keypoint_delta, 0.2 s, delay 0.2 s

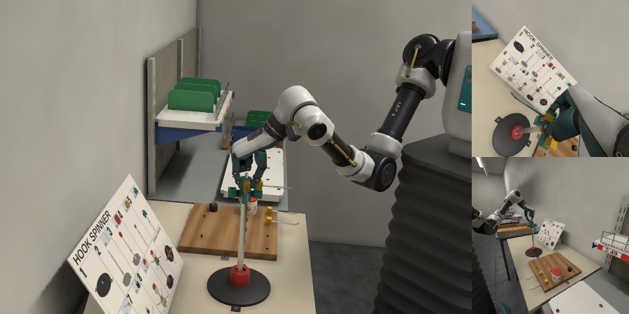R 51 469 1063, 0 100 9, -100 0 -1, 4, tips 15 32 124, 16 58 126, 7 45 63, -10 43 56, -22 42 51. Base. Camera 764, 2 35 93, 100 -6 0

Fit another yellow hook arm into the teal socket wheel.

R501510500495500500504500501t502513496i502485495m500500500r500500500l500500500 B500500500
